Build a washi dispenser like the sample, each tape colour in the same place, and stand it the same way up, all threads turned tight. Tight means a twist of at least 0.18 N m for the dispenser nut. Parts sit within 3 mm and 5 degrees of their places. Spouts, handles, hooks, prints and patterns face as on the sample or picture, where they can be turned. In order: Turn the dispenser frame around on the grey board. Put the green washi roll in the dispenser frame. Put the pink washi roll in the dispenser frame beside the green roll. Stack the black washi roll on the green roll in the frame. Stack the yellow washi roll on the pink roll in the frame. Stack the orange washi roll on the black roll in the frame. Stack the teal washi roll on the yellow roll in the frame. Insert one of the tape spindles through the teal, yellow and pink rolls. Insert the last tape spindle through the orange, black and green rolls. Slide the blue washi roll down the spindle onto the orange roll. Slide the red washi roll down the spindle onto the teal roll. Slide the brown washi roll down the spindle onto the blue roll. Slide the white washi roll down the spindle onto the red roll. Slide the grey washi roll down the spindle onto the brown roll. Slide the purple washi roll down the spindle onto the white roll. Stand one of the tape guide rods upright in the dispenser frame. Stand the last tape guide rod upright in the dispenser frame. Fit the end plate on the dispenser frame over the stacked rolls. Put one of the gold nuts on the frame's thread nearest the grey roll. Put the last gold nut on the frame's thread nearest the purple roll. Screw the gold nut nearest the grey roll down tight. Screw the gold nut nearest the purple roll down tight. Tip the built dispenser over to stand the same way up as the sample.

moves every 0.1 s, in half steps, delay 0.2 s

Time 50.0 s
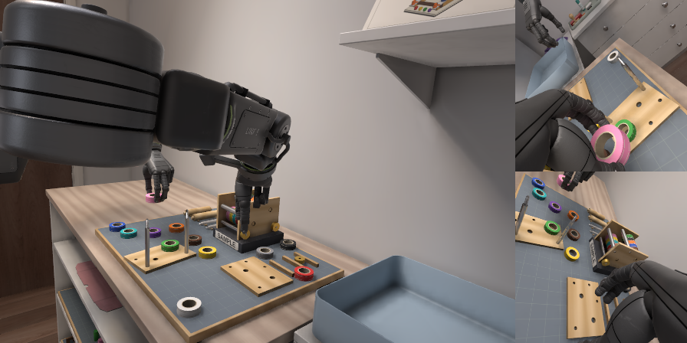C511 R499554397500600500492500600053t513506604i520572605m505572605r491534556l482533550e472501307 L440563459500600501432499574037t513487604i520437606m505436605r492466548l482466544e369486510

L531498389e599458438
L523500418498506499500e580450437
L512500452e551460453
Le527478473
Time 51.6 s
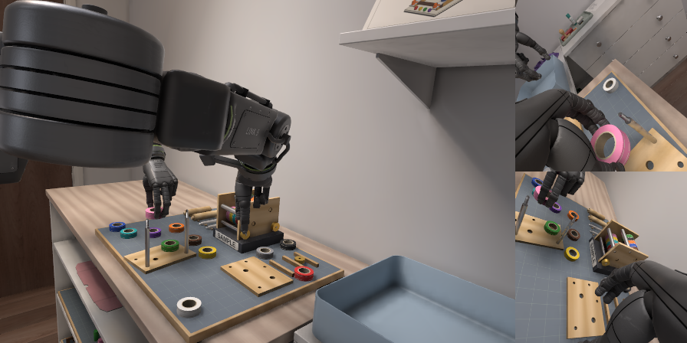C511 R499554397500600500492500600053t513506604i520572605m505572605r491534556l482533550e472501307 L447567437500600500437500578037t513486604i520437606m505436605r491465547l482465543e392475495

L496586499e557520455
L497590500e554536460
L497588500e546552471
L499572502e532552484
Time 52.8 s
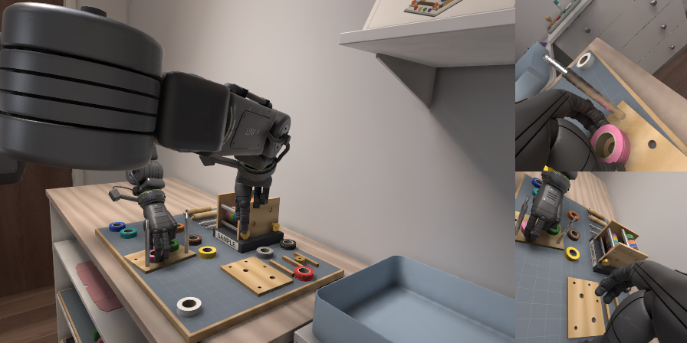C511 R499554397500600500492500600053t513506604i520572605m505572605r491534556l482533550e472501307 L447592437500600500437500578037t514487604i520437605m505437605r491465547l482465543e405486485

Lt500493500i500503500m500503500
Lt499500500i501500500m500500501
Lt500501500i500499500m500499500
Lt500501500i500498500m500498500
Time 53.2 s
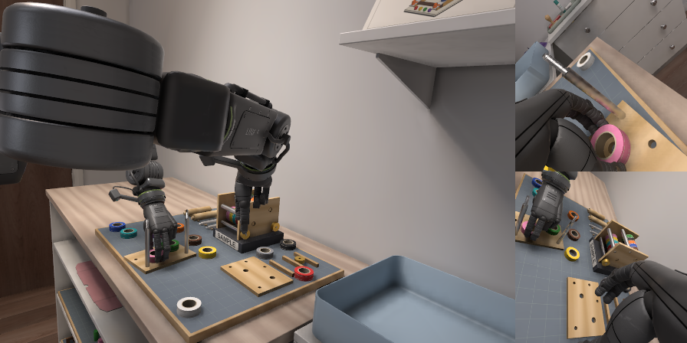C511 R499554397500600500492500600053t513506604i520572605m505572605r491534556l482533550e472501307 L447592437500600500437500578039t514488605i520436605m505436606r491464547l482465543e405486485

Lt500502500i499498500m500498499
Lt500503500i500497500m500497500
Lt500505500i500494500m500493500r500500501l500501503
Lt499504500m500494500r500502505
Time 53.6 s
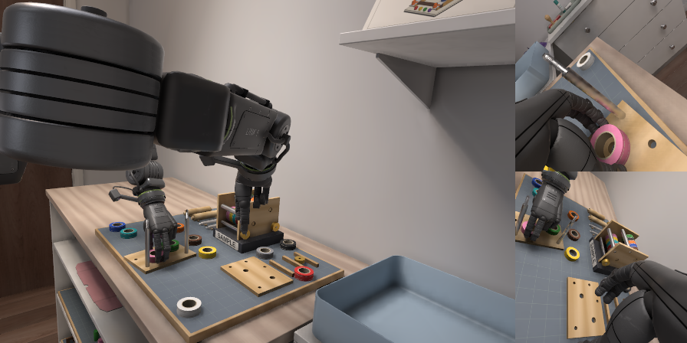C511 R499554397500600500492500600053t513506604i520572605m505572605r491534556l482533550e472501307 L447592437500600500437500578044t514490605i519434605m505434605r491464547l482465543e405486485

Lr500501504l500502505
hold
Lr500500502l500500502
Ll501500501e493514513
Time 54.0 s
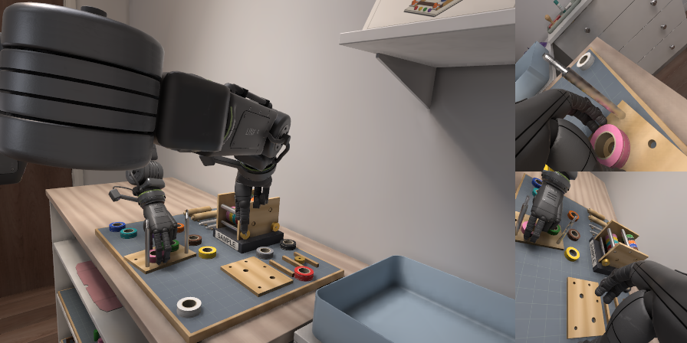C511 R499554397500600500492500600053t513506604i520572605m505572605r491534556l482533550e472501307 L447592437500600500437500578053t513494605i520429605m505428605r491466551l482467547e405486485

Lr500500502l501500501
Lr500500502e490518517
Ll500500501
Lr500500502l500500501
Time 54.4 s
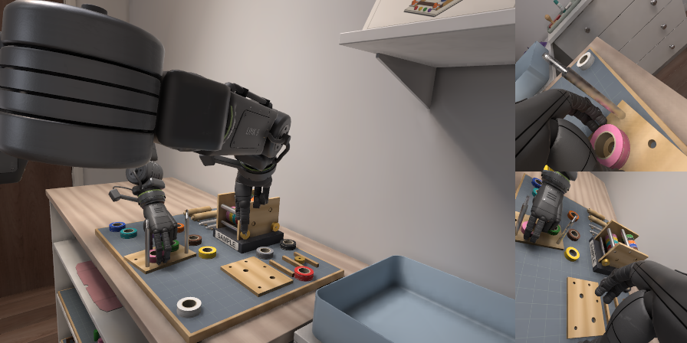C511 R499554397500600500492500600053t513506604i520572605m505572605r491534556l482533550e472501307 L447592437500600500437500578053t513494605i520429605m505428605r492466553l482467549e404488487

Le492508511
hold
hold
Le494506508
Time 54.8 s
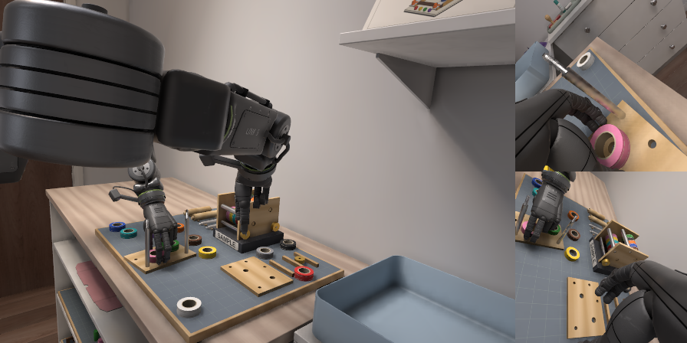C511 R499554397500600500492500600053t513506604i520572605m505572605r491534556l482533550e472501307 L447592437500600500437500578053t513494605i520429605m505428605r492466555l482467550e403489489

hold
Le493508510
hold
Le493512510
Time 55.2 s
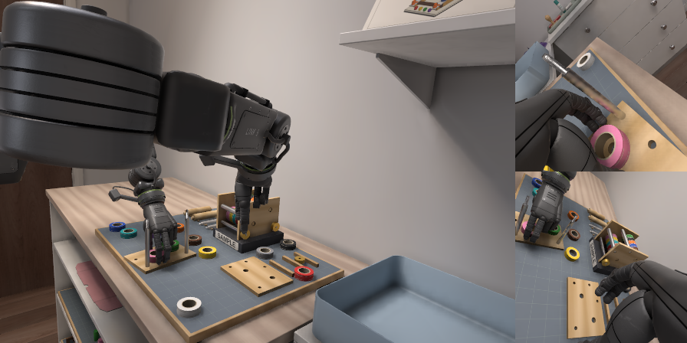C511 R499554397500600500492500600053t513506604i520572605m505572605r491534556l482533550e472501307 L447592437500600500437500578053t513494605i520429605m505428605r492466555l482467550e402490490

Le492516511
R499498504 L496494499e487510515
R504498518500504500500 L495480504e486490512
R513498539500510500500 L488460513500498500500
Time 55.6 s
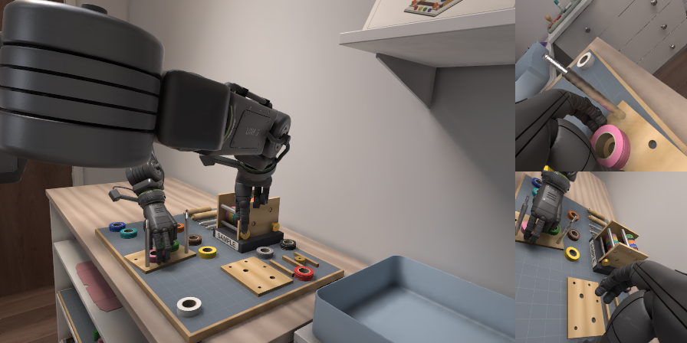C511 R499554397500600500492500600053t513506604i520572605m505572605r491534556l482533550e472501307 L447592437500600500437500577053t513494605i520429605m505428605r492466555l482467550e401492492

R526498570498518499500e548484557 L479440536500490500500
R537498596498524499500e561476583 L464426560500484500500
R545498619501528498500e568470604 L453416582500478500500
R547500623501530498500e563472610 L448416588500476500500
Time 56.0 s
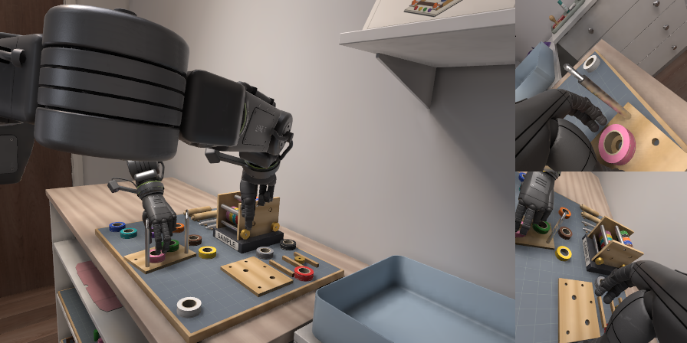C511 R503554406499600499500501600053t513506604i520572605m505572605r491534556l482533550e479499314 L445584441500600500434500575053t513494605i520429605m505428605r492466555l482467550e395486496

R541504611501526498500 L453426582500478500500
R535506592502524497500 L458436568500480500500
R531508580502520497500 L464444560500482500500e435440507
R533524583501522498500 L462438566500480503500e399474533
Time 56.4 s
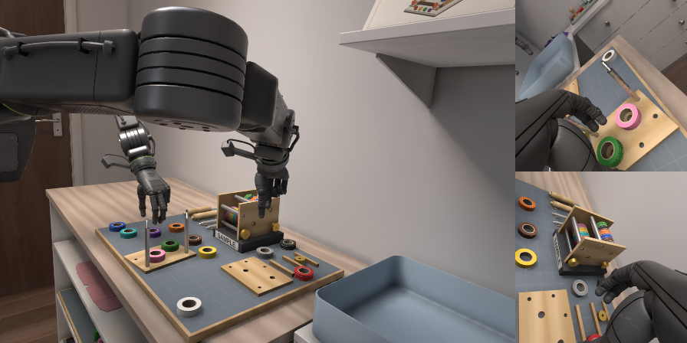C511 R510555424499600499515501599053t513506604i520572605m505572605r491534556l482533550e488496331 L438572455501600500425501566053t513494605i520429605m505428605r492466555l482467550e381473501

R537544596501524498500 L452430579499478502500e354510555
R538564607501526498500 L442426594499474502500e322540561
R541576611500526497500 L434430605499472502500e311566553
R542584609500526497500 L431446615499470502500e315582536
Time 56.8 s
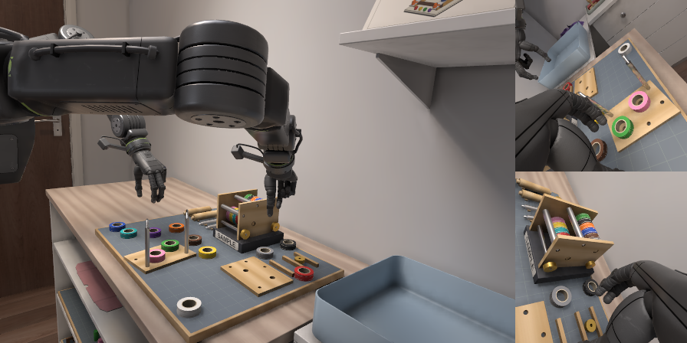C511 R516561438499600500527501596053t513506604i520572605m505572605r491534556l482533550e492496346 L432561467501600500418500557053t513494605i520429605m505428605r492466555l482467550e361471508

R541588607501526498500 L429466622499466502500e331594518
R542588605502528497500 L430482624500466500500e353594502
R541588604502528497500 L431494623502466501500e374586490
R536576590502524497500 L440498607502470501500e403558484
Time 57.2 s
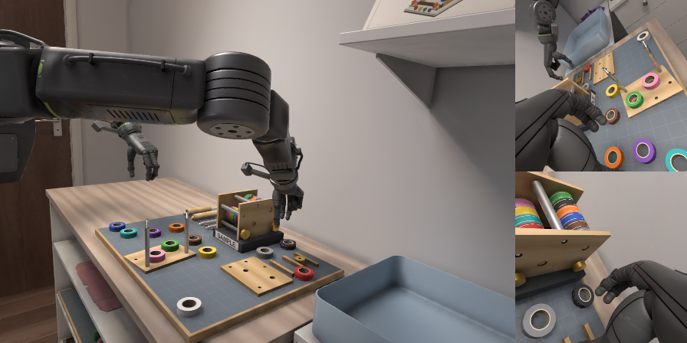C511 R523574455499600499540501592053t513506604i520572605m505572605r491534556l482533550e493502367 L422554486501600499409501542053t513494605i520429605m505428605r492466555l482467550e333484513

R527560572502518497500 L454500580502476501500
R518538543501512498500 L471500550
R510520520
R505508506
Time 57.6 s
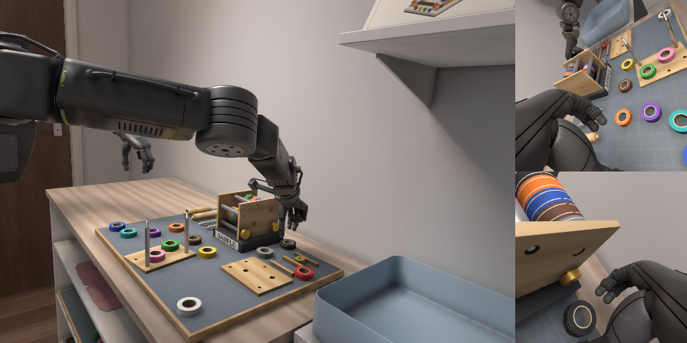C511 R528585468500600500550501587053t513506604i520572605m505572605r491534556l482533550e489511384 L414554500501600500404501529053t513494605i520429605m505428605r492466555l482467550e320492510

hold
hold
hold
hold
